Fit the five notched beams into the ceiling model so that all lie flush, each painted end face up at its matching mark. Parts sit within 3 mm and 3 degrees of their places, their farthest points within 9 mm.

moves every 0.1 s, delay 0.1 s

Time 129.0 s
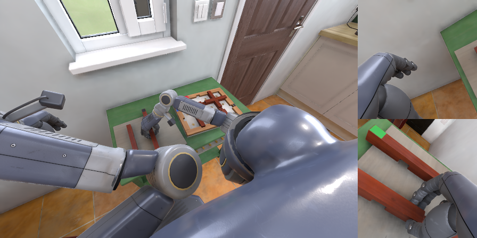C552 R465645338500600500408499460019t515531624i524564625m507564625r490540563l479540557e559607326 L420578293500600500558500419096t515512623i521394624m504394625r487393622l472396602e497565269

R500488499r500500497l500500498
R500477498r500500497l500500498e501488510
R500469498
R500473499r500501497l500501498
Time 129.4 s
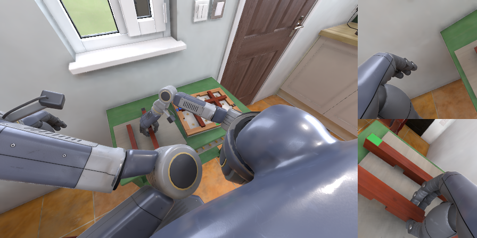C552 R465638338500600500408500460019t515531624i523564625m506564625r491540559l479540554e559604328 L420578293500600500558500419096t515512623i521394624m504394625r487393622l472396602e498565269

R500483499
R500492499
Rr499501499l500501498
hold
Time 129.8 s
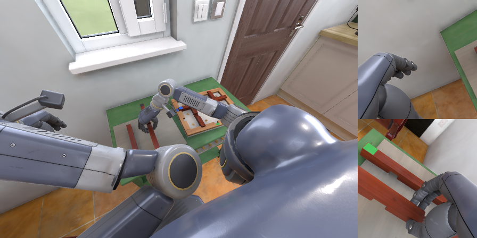C552 R465632338500600500408499460019t515531624i523564625m506564625r491541557l479541552e559601330 L420578293500600500558500419096t515512623i521394624m504394625r487393622l472396602e498565269

hold
R502498500501502500500r500501499
R507496502501505500500
R519493508502512501500
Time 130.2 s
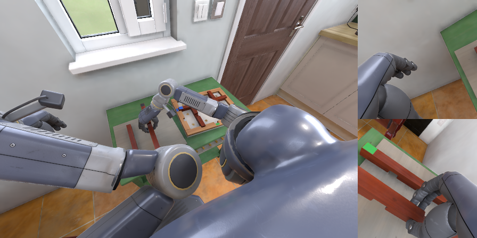C552 R466632339500600500407500462019t515531624i523564625m506564625r490542556l478542551e559601330 L420578293500600500558500419096t515512623i521394624m504394625r487393622l472396602e498565269

R532491514502519501500
R544491520502527501500e539507470
R552493524502532501500e540508463
R555495526502533500500e535509460
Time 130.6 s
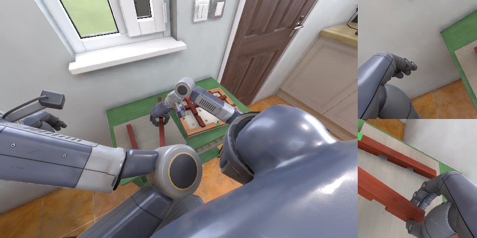C552 R482629346499600503400499494018t515531624i523564625m506564625r490542556l478542551e572604321 L420578293500600500558500419096t515512623i521394624m504394625r487393622l472396602e498565269

R554498526501534500500e527509461
R554499526500534500500
R555499526500534499500
R555499527500534499500
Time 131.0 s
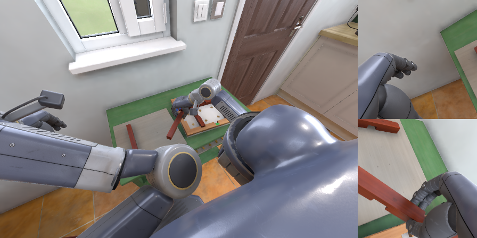C552 R506628358500600504411498545018t515531624i523564625m506564625r490542556l478542551e584608304 L420578293500600500558500419096t515512623i521394624m504394625r487393622l472396602e497565270

R555499526500534499500e508503477
R554500526500533499500e506502482
R551503525501531499500e503503487
R541509520500526499500e499506489
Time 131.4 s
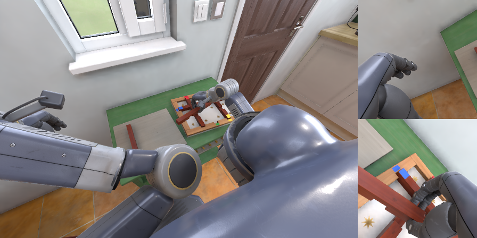C552 R530629370502600503444499583018t515531624i523564625m506564625r490542556l478542551e587610293 L420578293500600500558500419096t515512623i521394624m504394625r487393622l472396602e497565270

R530514514500519499500e496507491
R517517507501511499500e495508491
R506517502
R501511500500501500500
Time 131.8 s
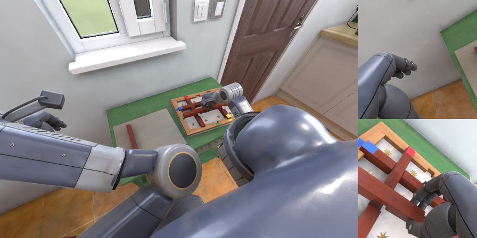C552 R541635376503600503466499594018t515531624i523564625m506564625r490542556l478542551e586613288 L420578293500600500558500419096t515512623i521394624m504394625r487393622l472396602e497565270

R500505499500500500500
hold
hold
hold
R499502498501500499500
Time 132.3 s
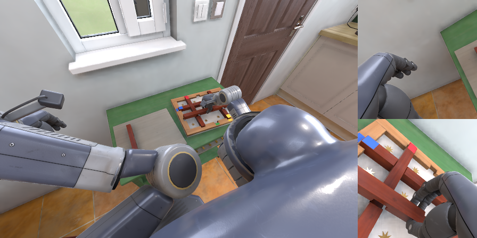C552 R542638376503600503466499594018t515531624i523564625m506564625r490542556l478542551e585614286 L420578293500600500558500419096t515512623i521394624m504394625r487393622l472396602e497565270

R499505498501501498500
R500506499
R500505499
R500505499
